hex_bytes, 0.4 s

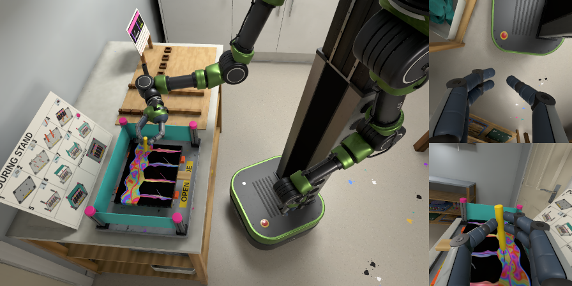R -256 751 546, -19 7 -98, -95 -25 17, 7, tips 0 -12 145, 12 12 146, -12 12 146. L 284 1075 416, -4 100 -2, 93 5 37, 20, tips 0 19 145, 12 -18 146, -12 -18 146. Base. Camera 1748, -2 82 58, 100 2 0

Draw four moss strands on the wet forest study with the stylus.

7C57EB80881880E7D9FFF800800800800800800800800800800800800800800800D7A800800800800800800800800800800800800
